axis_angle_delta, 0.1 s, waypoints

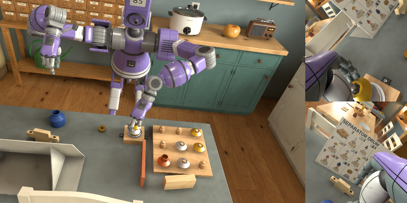R 458 -329 306, 0 0 -100, 100 -9 0, 23, tips 15 21 124, 16 73 125, 6 44 74, -10 40 66. L 543 41 89, 0 0 -100, -87 49 0, 54, tips 15 -11 125, 24 -80 126, 6 -79 126, -10 -40 63. Base. Camera 1346 -18 888, -77 12 -62, 3 99 14

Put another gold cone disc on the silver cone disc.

right position: 0.0 0.0 0.0; gripper: 2.3; thumb: 0.0 0.0 0.0; index: 0.0 0.0 0.0; middle: -0.1 0.0 -0.1; ring: 0.0 0.0 0.0
left position: 0.0 0.0 -2.5; rotation: -0.76 0.24 -0.60 0.5; gripper: 3.9; thumb: 0.0 -0.2 0.0; index: 0.0 0.0 0.0; middle: 0.0 0.2 -0.1; ring: 0.0 0.0 0.0
base: 0.0 0.0 0.0
